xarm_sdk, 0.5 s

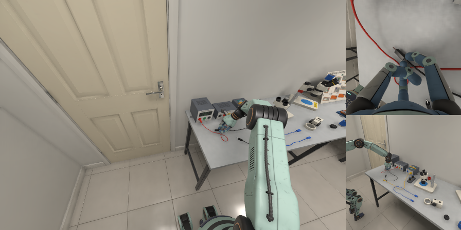R 529 -290 783, 11 42 -90, -23 -87 -43, 21, tips 0 27 100, 12 7 146, -12 7 147. Base. Camera 54 192 1498, 70 -16 -70, -22 -98 0
arm.set_servo_cartesian([528.8, -290.0, 783.3, -154.5, -0.1, -14.8])
arm.set_gripper_position(123)
arm.move_thumb(0.0, 27.4, 100.2)
arm.move_index(11.9, 6.8, 146.5)
arm.move_middle(-12.0, 6.9, 146.5)
base.move(0.0, 0.0, 0.0)

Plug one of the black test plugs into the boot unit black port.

arm.set_servo_cartesian([528.8, -290.1, 782.8, -154.5, -0.1, -14.8])
arm.set_gripper_position(6)
arm.move_thumb(0.0, 26.8, 98.0)
arm.move_index(6.9, 3.8, 145.5)
arm.move_middle(-7.0, 3.9, 145.5)
base.move(0.0, -0.1, 0.0)
